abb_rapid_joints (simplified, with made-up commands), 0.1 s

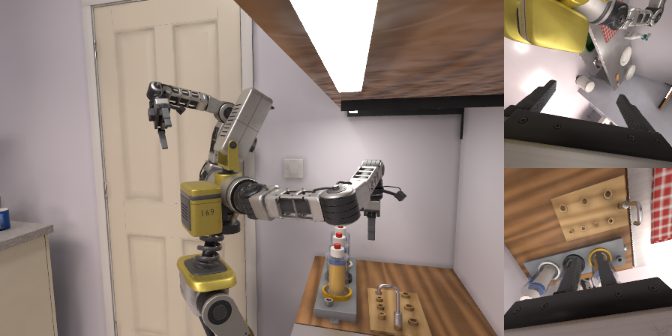R joints 113 75 -99 109 -81 100 78, 387 -360 235, 1 -1 -100, -69 -72 0, 30. L joints 166 -8 -3 93 131 -98 -10, -170 34 558, 2 -64 -76, -1 -76 64, 110. Torso joints 399. Base. Camera -388 -1147 586, 41 90 -12, 91 -42 -2
T_ROB_R: MoveAbsJ [112.7,74.7,-98.8,109.0,-80.7,100.1,78.5], v10, fine, tool0;
T_ROB_R: g_MoveTo 30.1;
T_ROB_L: MoveAbsJ [165.7,-7.7,-2.6,92.9,131.1,-98.2,-9.7], v10, fine, tool0;
T_ROB_L: g_MoveTo 110.0;
Set_torso [399.2];
Set_base [0.0,0.0,0.0];

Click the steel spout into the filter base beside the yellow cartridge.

T_ROB_R: MoveAbsJ [111.1,81.1,-98.5,104.9,-81.0,101.9,67.9], v300, fine, tool0;
Set_base [0.1,0.0,0.0];
